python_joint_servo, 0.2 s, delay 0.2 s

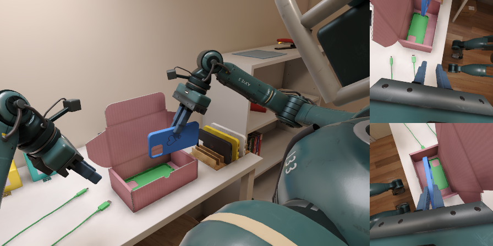R joints 76 27 -51 92 -95 93 -24, 515 -55 178, 15 48 -86, 99 -15 8, 10. L joints 64 46 -35 94 -81 104 -45, 476 210 166, -1 -54 -84, -100 1 1, 24. Torso joints 264. Base. Camera 4 331 485, 70 -58 -42, -64 -77 -2
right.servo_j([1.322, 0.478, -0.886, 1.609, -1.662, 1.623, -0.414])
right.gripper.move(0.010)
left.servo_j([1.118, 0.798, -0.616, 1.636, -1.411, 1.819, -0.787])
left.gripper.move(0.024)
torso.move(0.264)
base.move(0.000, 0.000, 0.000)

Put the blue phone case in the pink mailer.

right.servo_j([1.324, 0.328, -0.980, 1.519, -1.809, 1.481, -0.570])
right.gripper.move(0.008)
